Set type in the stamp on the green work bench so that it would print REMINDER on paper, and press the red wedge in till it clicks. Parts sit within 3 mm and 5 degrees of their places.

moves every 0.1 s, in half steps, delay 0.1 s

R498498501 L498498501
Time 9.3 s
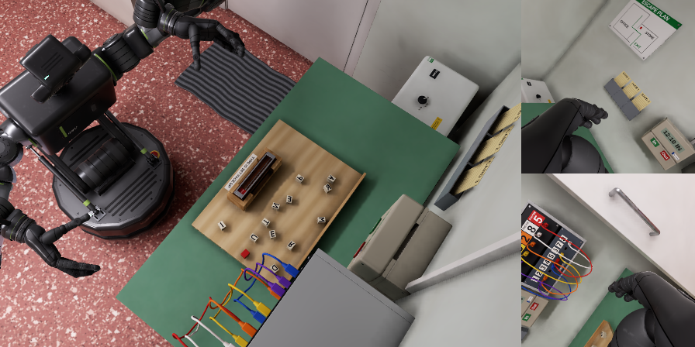C568 R409770313596511525522520405096t515488623i521606624m504606625r487607622l472604602e320827308 L481744422544514411410500456096t515512623i521394624m504394625r487393622l472396602e469783508

Lm500502500
Li498500500m500519499r500511501l500502501
Li496500500m500544485r500542494l502524507
Li495500500m501554462r502563467l506554496
Lm502539457r503549448l507560468
Li498500500m502516471l505536455
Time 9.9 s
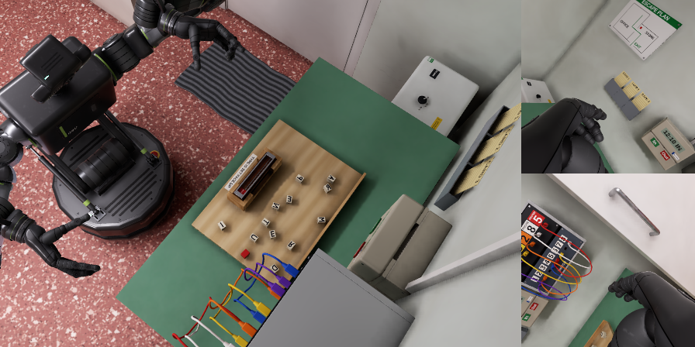C568 R409770313596511525522521405096t515488623i521606624m504606625r487607622l472604602e320827308 L481744422544514411410500456080t515512623i517394624m505441607r488440612l474426609e469783508

Lm501503489l501509466
Lm500501494l500499485
Lm500500495r500499495
Rm500498500 Ll500500497
Ri498500500m500481499r500489501l500498501
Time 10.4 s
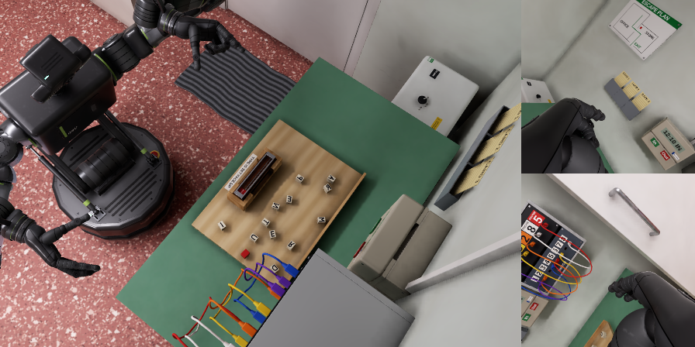C568 R409770313596511525522521405096t515488623i521606624m504606625r487607622l472604602e320827308 L481744422544514411410500456072t515512623i515394624m506457576r490461569l479461561e469783508

Ri496500500m500456485r500458494l502476507
Ri495500500m502446462r502437467l506446496
Rm502461457r503451448l507440467
Ri498500500m502484471l505464455
Rl501491466
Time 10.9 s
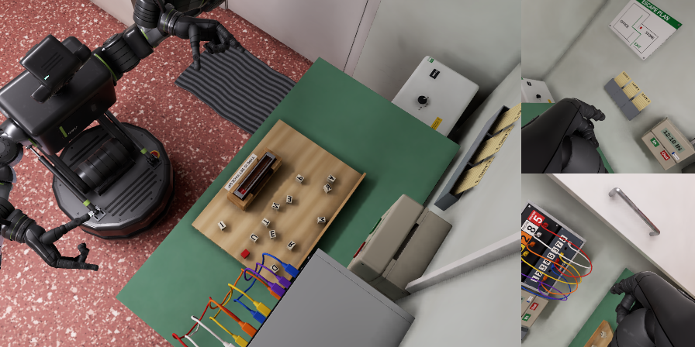C568 R409770313596511525522521405073t515488623i516604624m506547590r489542589l477548596e320827308 L481744422544514411410500456072t515512623i515394624m506456574r490460566l478461559e469783508

Rm500499494l500501485
Rm500500495r500501495
R497492502e493492500 L495492504
R494478505499500498500r500500498e481474504 L494478505499500498500e511496484
R492460506r500500499e469452508 L490462507e515486476
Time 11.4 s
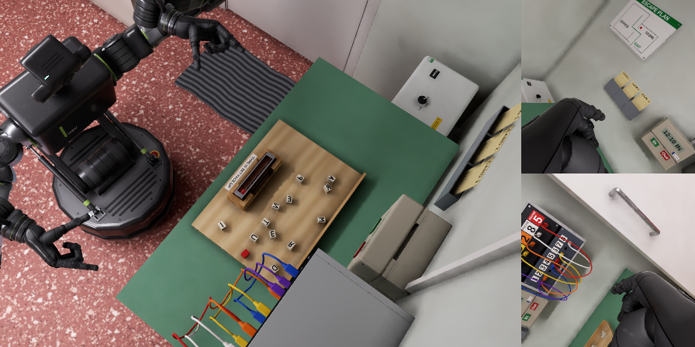C568 R409770313596511525522521405072t515488623i515606624m506543574r490540567l479539560e319826308 L481744422544514411410500456072t515512623i515394624m506456574r490460566l478461559e469783508

R492446506499500498500e467438512 L492450506e516478471
R495438504e474430512 L495438506e512468469
R498442504e480436513 L497442502e508468474
R500450500e482442513 L500452500500500500500e504468482
R500454500e482446513 L500454500e501468484
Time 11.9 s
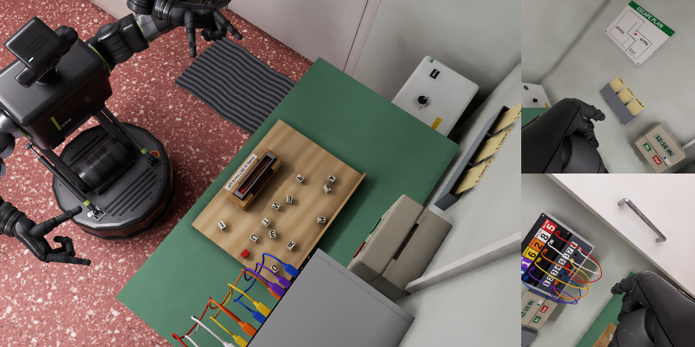C568 R408757314596511525522520405072t515488623i515606624m506544574r490540566l479539560e313812311 L480732423544513411410501456072t515512623i515394624m506456574r490460566l478461559e471777502

R500456500e482448513 L500454500e500468487
R498452501e485448514 L498452501e499466486
R498452501e487446512 L500452500e501466484
R498452501e487446512 L500454500e500468483
R500454500e487446512 L502454499e500470480
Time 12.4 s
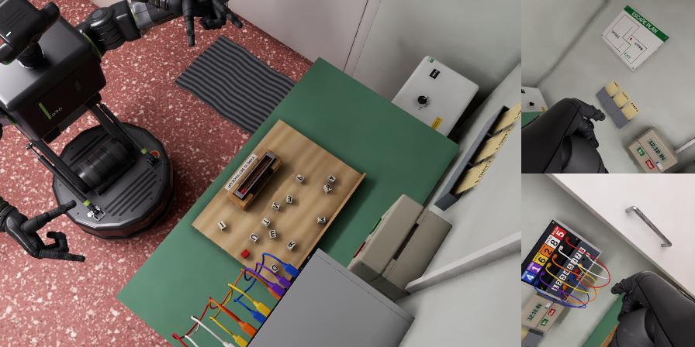C568 R408747313596511525522520405072t515488623i515606624m506544574r490540566l479539560e310799314 L480721423544513411410501456072t515512623i515394624m506456574r490460566l478461559e471769498

R502454499e488444511 L502452499e501472474
R502456499e487446510 L503456498e502476466
R503468498501500502500e487454510 L503466498501500502500e504486465
R503482498e486468508 L502482496e504500462
R502492499 L502494499e503508468
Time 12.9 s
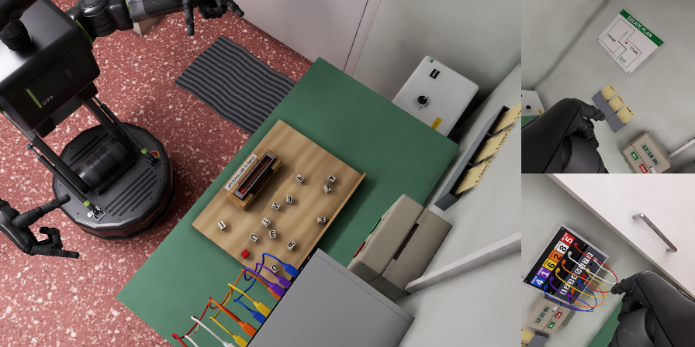C568 R408737313596511525522520405072t515488623i515606624m506544574r490540566l479539560e306787316 L481711422544513411410501456072t515512623i515394624m506456574r490460566l478461559e472763492

R500500500
L500498500
hold
hold
hold
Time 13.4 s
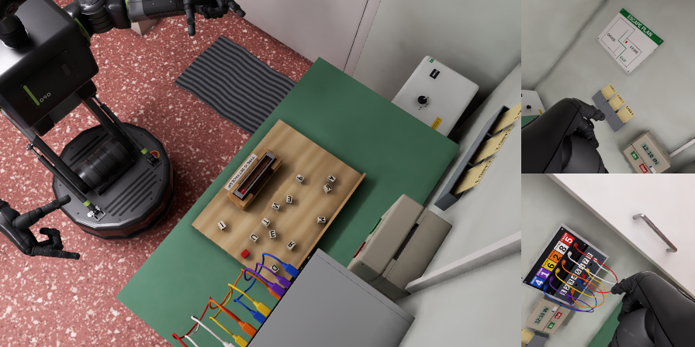C568 R409736312596511525522520405072t515488623i515606624m506544574r490540566l479539560e305785317 L481710422543514411410501456072t515512623i515394624m506456574r490460566l478461559e472764488

B505504501
B515511504
B526519507
B535526509
B542532510
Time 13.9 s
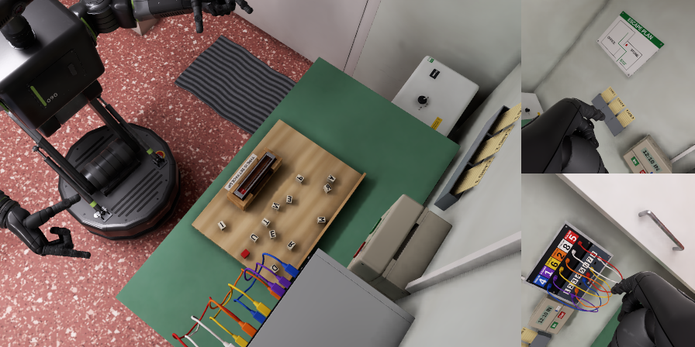C568 R418736313596511526524520405072t515488623i515606624m506543574r490540566l479539560e314785316 L488709423545513412411501455072t515512623i515394624m506456574r490460566l478461559e479764489

B549536512
B552539513
B553540514
L498498501 B551539513
B548536512
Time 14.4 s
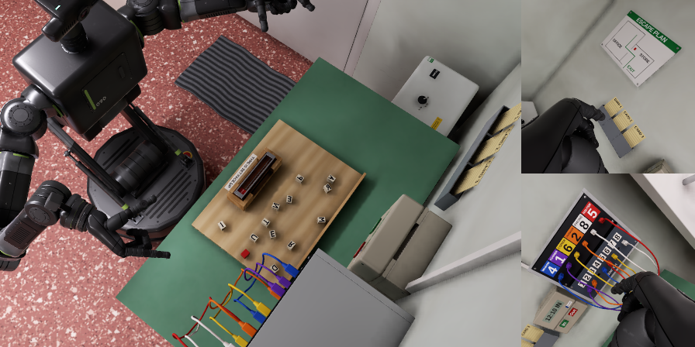C568 R462736313594511531528520406072t515488623i515606624m506543574r490540566l479539560e358785311 L527710427549514414413501451072t515512623i515394624m506456574r490460566l478461559e514764492

B542531511
B535526509
B526519507
B516512504
hold
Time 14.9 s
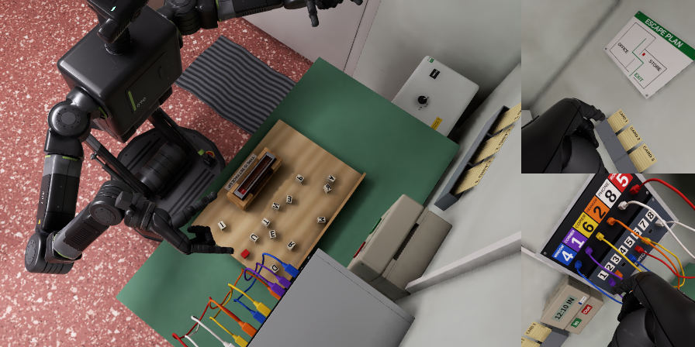C568 R486736315593512534531520407072t515488623i515606624m506544574r490540566l479539560e380785310 L548710431551514415415500448072t515512623i515394624m506456574r490460566l478461559e531764495

hold
hold
hold
hold
hold
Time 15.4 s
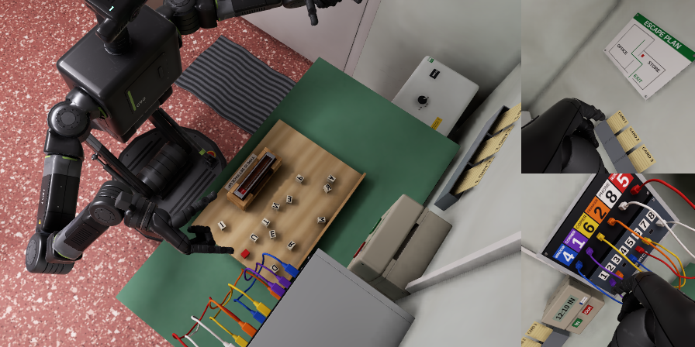C568 R486736315593511534531520407072t515488623i515606624m506544574r490540566l479539560e383785310 L547710431552514415415501448072t515512623i515394624m506456574r490460566l478461559e533764496

hold
hold
hold
E500504
E499524
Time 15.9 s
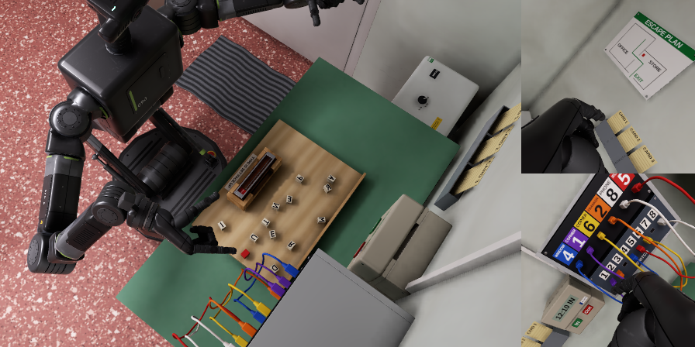C568 R486736315593511534531520407072t515488623i515606624m506543574r490540566l479539560e383785310 L548710431552514415415501448072t515512623i515394624m506456574r490460566l478461559e533764496

E497555
E496587
E495607
E495609
E496590
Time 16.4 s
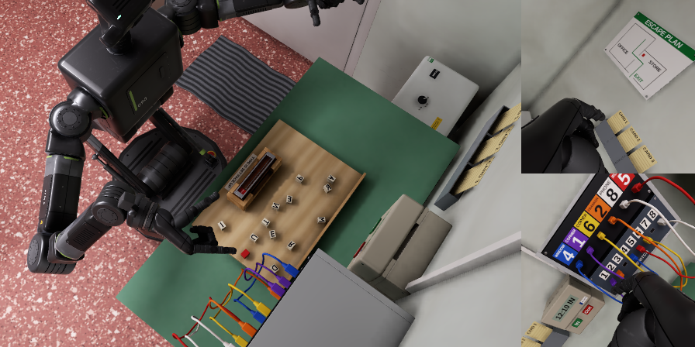C568 R486736315593511534531520407072t515488623i515606624m506543574r490540566l479539560e383785310 L548710431552514415415501448072t515512623i515394624m506456574r490460566l478461559e533764496

E497557
hold
hold
hold
hold
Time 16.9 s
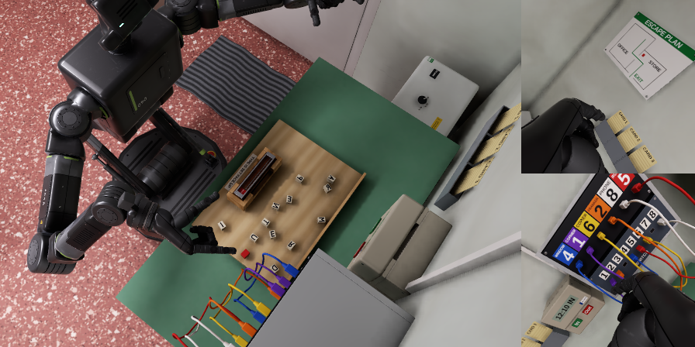C568 R486736315593511534531520407072t515488623i515606624m506543574r490540566l479539560e383785310 L548710431552514415415501448072t515512623i515394624m506456574r490460566l478461559e533764496

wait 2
R505512504498504504500t500503501i500497501 L503514501503504501500t500497501i500503501e496508524
R513530509495508508500t500509502i500492502 L507530503507510503500t500491502i500508502e491516549
R527554516493514512500t500511501i500489501 L512556504512518507500t500489501i500511501e485530565
R535572520492518517500t500511500i500487500 L518572505515524509500t500489500i500513500
R544590524490522521500t500510500i500489500 L521590503518528510500t500490500i500511500
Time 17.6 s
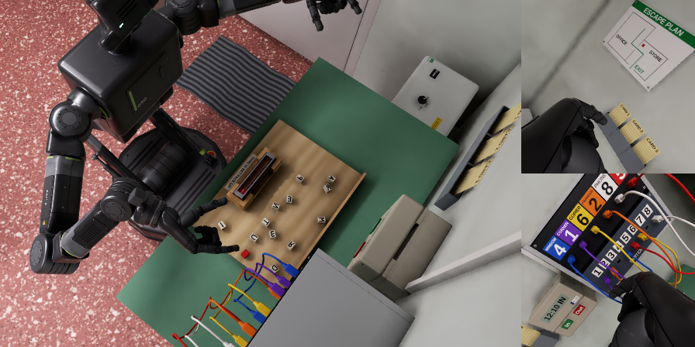C568 R489743316595517528524519405056t515498625i515595626m506543574r490540566l479539560e385786310 L549717431545519413411501455056t515502625i515405626m506456574r490460566l478461559e532767502

R547598525489526524500t500511500i500488500 L523600502520530509500t500489500i500512500
R550602525490528525500t500512500i500487500 L523604502522532508500t500488500i500513500e459562584
R550600525493528526500t500511500i500488500 L523604502523534506500t500489500i500512500e452548584
R550602525494528528500t500510500i500493500 L522604500525534505500t500490500i500507500e446528582
R550602525496526527500t500509500i500495500e580510520 L521604499524532504500t500491500i500505500
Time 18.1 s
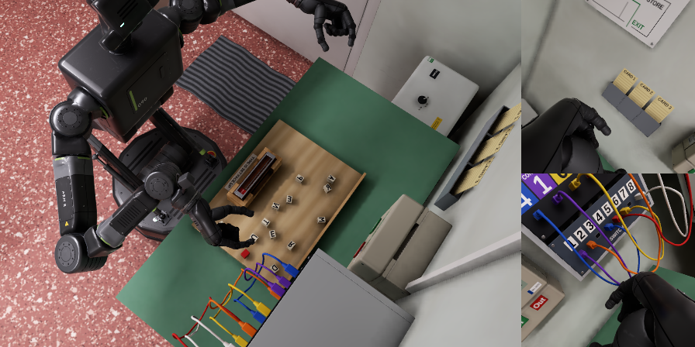C568 R502771322592540503498514401027t515516625i515574625m506543574r490540566l479539560e402791312 L555745431517539410402501482028t515484625i515426625m506456574r490460566l478461559e521782525

R550602525496526527500t500502499i500494499l500501499e576486518 L522602498524532504500t500498499i500506499
R548602523497528528500t501517496i502478495m500500498r500501498l500501498e575468516 L522604498523532502500t501483496i502522495m500500498r500500498l501499498
R550602522498528527500t500502500i500499500m500500501r500501500l501500500e581456522 L521604496524534501500t500498500i500501500m500500501r499500500l501500500
R549602521501528528500t501513498i501491498m500500499r500500499l501500499e585456528 L519602497525532498500t501487498i501509498m500500499r500500499l500500499
R549604521503528527500t499494501i498510502m500500501r500500501l500500501e588458536 L521602496524532496500t499506501i498490502m500500501r500500501l500500501
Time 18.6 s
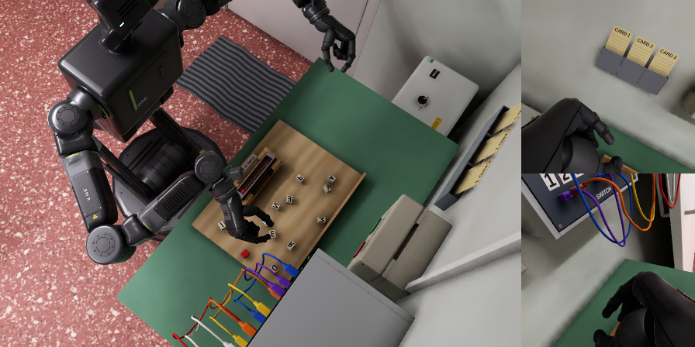C568 R513793326581557485476509403011t516527623i516563624m506543574r490541565l479539559e417787316 L559768430495555417400500506011t516473623i516437624m506456574r490460565l479461559e512781536

R549604521504530528500e596462550 L520604494524532496500i499492501
R550602522504530528500e599466562 L520606494523532495500
R550602522506530527500t500497501e599474572 L517606494525534494500t500503501
R549600521507528526500i500501500e596480583 L517606494523534492500
R548596519509528525500e590498592 L517602494524534489500
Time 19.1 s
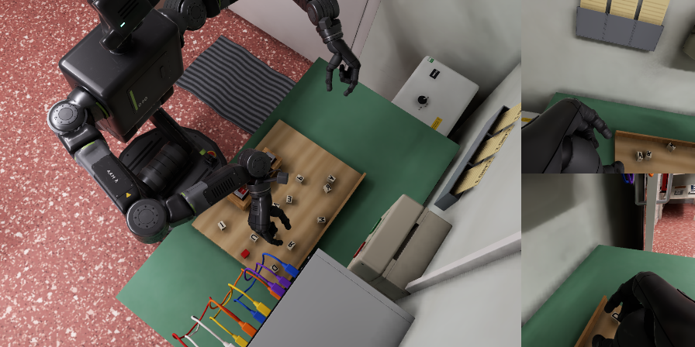C568 R525819331561573469451504413019t515523624i515570625m506543574r490541566l479539560e439779328 L563794430477570433405500532020t515477624i515429625m506456574r490460566l479461559e513786535

R540580514509524521500 L517600494521532489500
R532566513508520516500 L513598494521530489500
R522550508506516513500 L510584493517526489500
R516534506505512508500 L508564495513520491500
R507518503 L505546497510514493500
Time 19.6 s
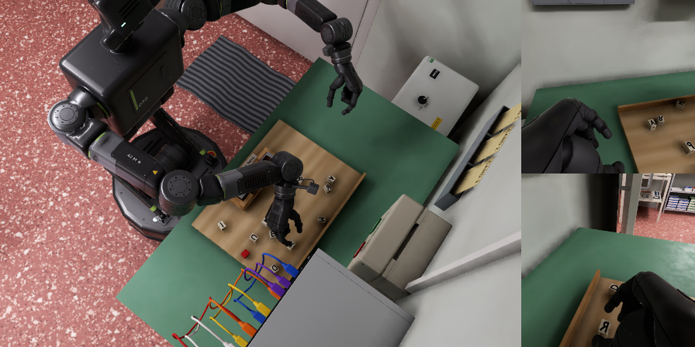C568 R533837334543583465436500423019t515523625i515571625m506543574r490541566l479539560e455782347 L567818429468582452416500555020t515478625i515429625m506456574r490460566l479461559e516797528

L503532498508510495500
L499518498504506495500
R497498499
L498498501
hold
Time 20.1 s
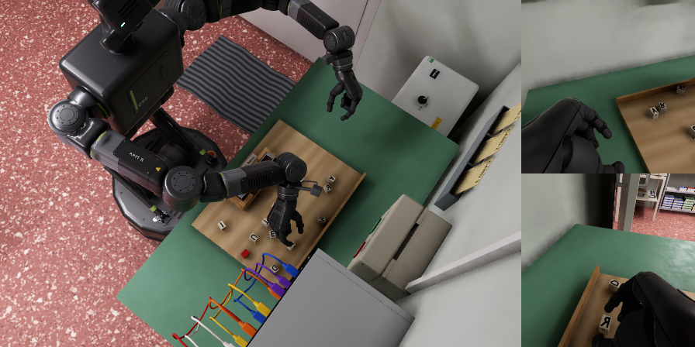C568 R534839334541584465435500424019t515523625i515571625m506543574r490541566l479539560e457784351 L568824429468585457420500560020t515478625i515429625m506456574r490460566l479461559e517800525

hold
hold
hold
R494496499e501508502 L494494499
hold
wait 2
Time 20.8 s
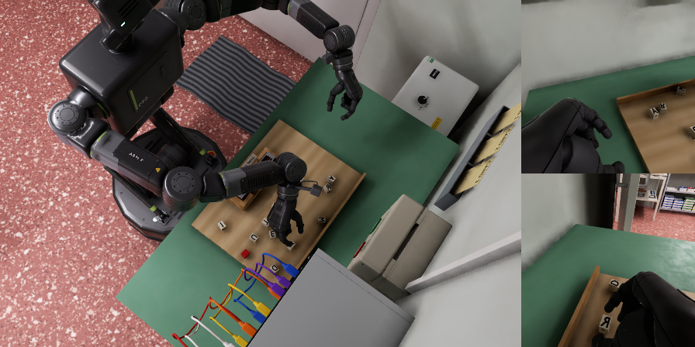C568 R534839334541584465435500424019t515523625i515571625m506543574r490541566l479539560e457785350 L568824429468585457420500560020t515478625i515429625m506456574r490460566l479461559e516800525

R496500498
R494504494
R490514488498500501500 L497496499
R487522484
R487528484
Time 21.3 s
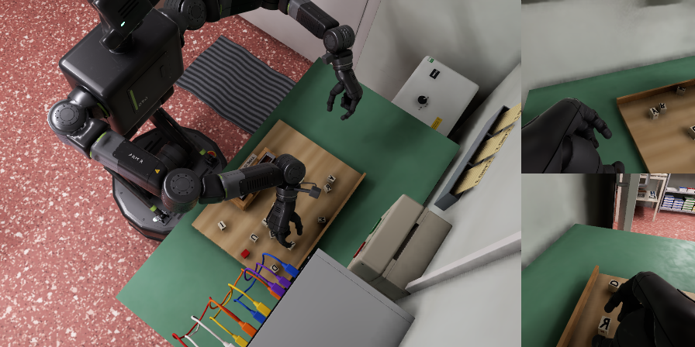C568 R533841333541584465435500424019t515523625i515571625m506543574r490541566l479539560e456785350 L568824429468585457420500560020t515478625i515429625m506456574r490460566l479461559e516800525

R490528488
R493526493
R495522496t500504500i500498500
R494514499t500506500i500496500
R496508500t500506500i500496500
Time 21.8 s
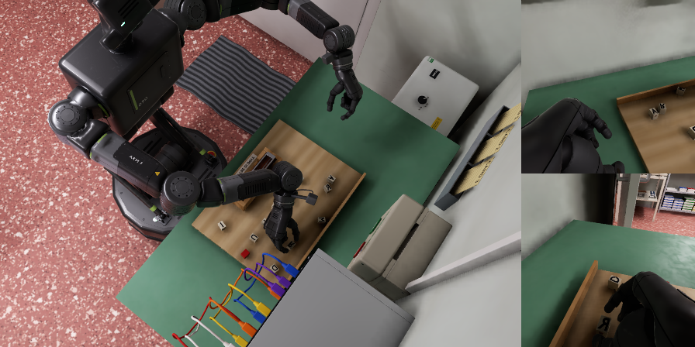C568 R532847331541584464435499424015t515526625i515569625m506543574r490541566l479539560e455789349 L568824429468585457420500560020t515478625i515429625m506456574r490460566l479461559e516800525

R497502499t500505500i500495500
Rt500505500i500495500
Rt500504500i500495500
R498498501t500501499i500498499
Rt501506498i501494498m500500499r500500499l500500499
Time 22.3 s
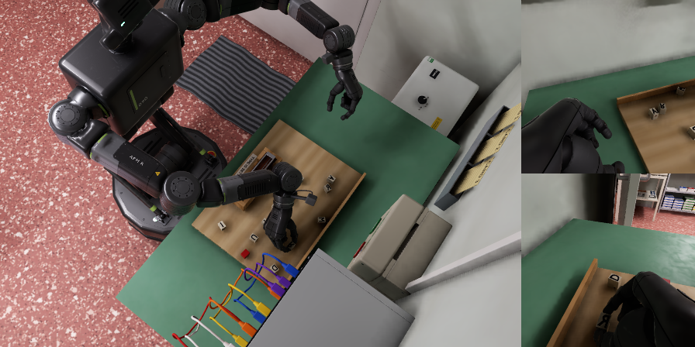C568 R532848331541584464435499424008t515530625i515565626m506543574r490541566l479539560e455790349 L568824429468585457420500560020t515478625i515429625m506456574r490460566l479461559e516800525

Rt501510497i502491497m500500497r500500497l501500497
Rt501512497i502490497
R497496499i501490497m500500497r500500497l501500497
R496488505500496500500m500500497r500500497
R493478512500490500500m500500497r500500497l500500498
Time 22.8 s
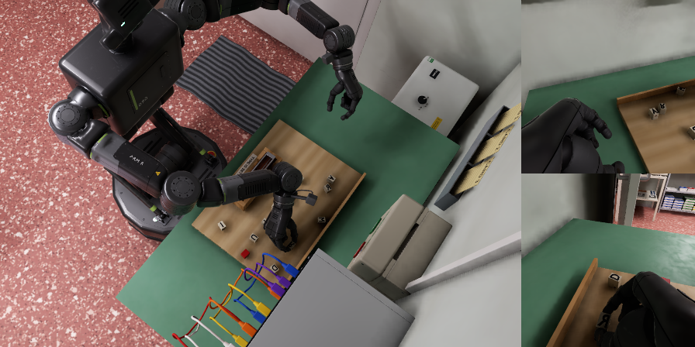C568 R532848331541584465436499423007t515531624i516564625m506544570r490540562l479539556e455789349 L568824429468585457420500560020t515478625i515429625m506456574r490460566l479461559e516800525

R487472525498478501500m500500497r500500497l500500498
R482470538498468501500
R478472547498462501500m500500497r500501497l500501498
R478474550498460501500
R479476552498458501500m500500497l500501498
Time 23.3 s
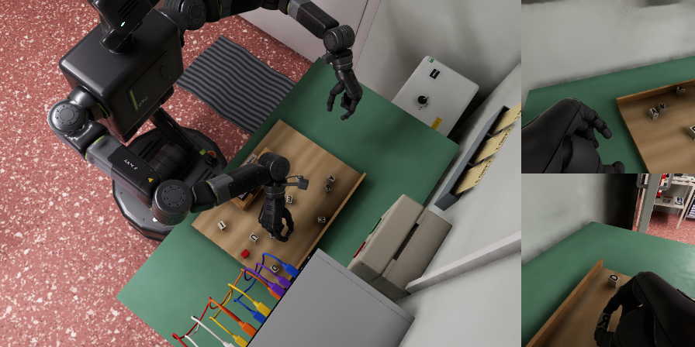C568 R529842339547584473453498412007t515531624i515564625m506544566r491541558l479540553e451785342 L568824429468585457420500560020t515478625i515429625m506456574r490460566l479461559e516800525

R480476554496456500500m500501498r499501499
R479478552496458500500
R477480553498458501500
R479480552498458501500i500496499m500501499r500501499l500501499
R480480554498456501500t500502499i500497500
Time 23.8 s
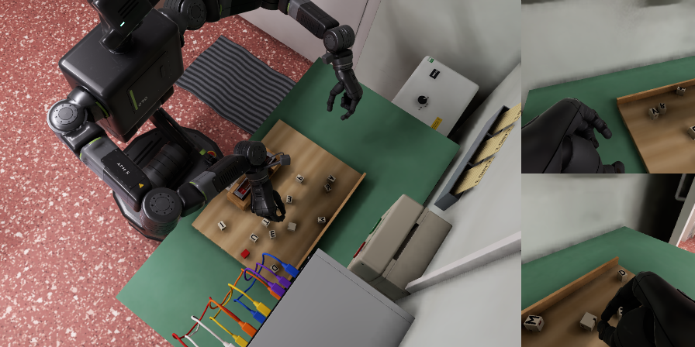C568 R525837352553584489487495401000t516541622i517555622m506545563r490542557l478541552e446780334 L568824429468585457420500560020t515478625i515429625m506456574r490460566l479461559e516800525

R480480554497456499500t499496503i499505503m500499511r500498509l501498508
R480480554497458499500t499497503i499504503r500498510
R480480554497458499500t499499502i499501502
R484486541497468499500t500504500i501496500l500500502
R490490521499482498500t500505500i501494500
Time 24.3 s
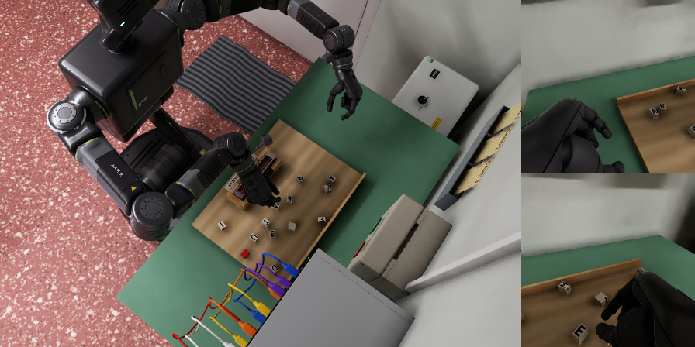C568 R521833366554584506521493403000t515539624i516558626m507544574r490540566l479539559e441775330 L568824429468585457420500560020t515478625i515429625m506456574r490460566l479461559e516800525

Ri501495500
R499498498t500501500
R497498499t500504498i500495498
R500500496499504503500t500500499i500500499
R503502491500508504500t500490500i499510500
